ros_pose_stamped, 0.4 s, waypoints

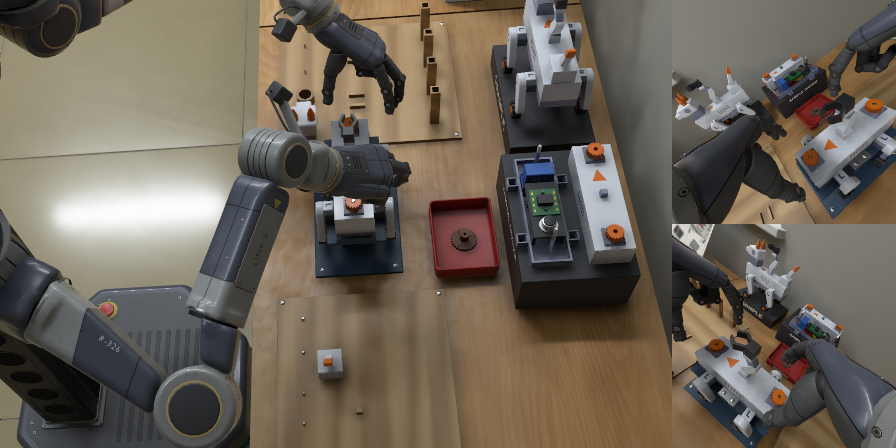R 529 -1 177, -6 23 -97, 97 24 0, 83, tips 15 -1 124, 24 95 126, 6 99 125, -10 40 66, -22 39 59. L 535 165 166, -5 -23 -97, -98 22 0, 84, tips 15 1 125, 23 -96 126, 6 -99 126, -10 -40 66, -22 -39 60. Base. Camera 544 -688 1181, -4 53 -85, 100 -3 -7
right_pose: {position: {x: 0.5287, y: -0.0012, z: 0.1768}, orientation: {x: -0.614, y: -0.780, z: -0.073, w: 0.093}}
right_gripper: {position: 0.0835}
right_thumb: {thumb_x: 0.0148, thumb_y: -0.0014, thumb_z: 0.1244}
right_index: {index_x: 0.0239, index_y: 0.0952, index_z: 0.1256}
right_middle: {middle_x: 0.0061, middle_y: 0.0990, middle_z: 0.1254}
right_ring: {ring_x: -0.0098, ring_y: 0.0403, ring_z: 0.0658}
right_little: {little_x: -0.0215, little_y: 0.0390, little_z: 0.0595}
left_pose: {position: {x: 0.5346, y: 0.1648, z: 0.1662}, orientation: {x: 0.620, y: -0.776, z: 0.075, w: 0.090}}
left_gripper: {position: 0.0843}
left_thumb: {thumb_x: 0.0152, thumb_y: 0.0014, thumb_z: 0.1253}
left_index: {index_x: 0.0234, index_y: -0.0961, index_z: 0.1264}
left_middle: {middle_x: 0.0062, middle_y: -0.0995, middle_z: 0.1256}
left_ring: {ring_x: -0.0099, ring_y: -0.0402, ring_z: 0.0664}
left_little: {little_x: -0.0215, little_y: -0.0389, little_z: 0.0598}
base: {forward: 0.0000, left: 0.0000, turn_left: 0.000}

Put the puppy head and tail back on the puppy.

right_pose: {position: {x: 0.4970, y: -0.1142, z: 0.1406}, orientation: {x: -0.659, y: -0.740, z: -0.091, w: 0.103}}
right_gripper: {position: 0.0584}
right_thumb: {thumb_x: 0.0148, thumb_y: 0.0112, thumb_z: 0.1244}
right_index: {index_x: 0.0239, index_y: 0.0833, index_z: 0.1256}
right_middle: {middle_x: 0.0065, middle_y: 0.0853, middle_z: 0.1254}
right_ring: {ring_x: -0.0098, ring_y: 0.0405, ring_z: 0.0657}
right_little: {little_x: -0.0214, little_y: 0.0390, little_z: 0.0595}
left_pose: {position: {x: 0.4774, y: 0.2043, z: 0.1391}, orientation: {x: 0.664, y: -0.734, z: 0.096, w: 0.102}}
left_gripper: {position: 0.0693}
left_thumb: {thumb_x: 0.0153, thumb_y: -0.0067, thumb_z: 0.1248}
left_index: {index_x: 0.0234, index_y: -0.0898, index_z: 0.1257}
left_middle: {middle_x: 0.0062, middle_y: -0.0905, middle_z: 0.1255}
left_ring: {ring_x: -0.0100, ring_y: -0.0406, ring_z: 0.0663}
left_little: {little_x: -0.0207, little_y: -0.0387, little_z: 0.0593}
base: {forward: 0.0002, left: 0.0002, turn_left: 0.000}
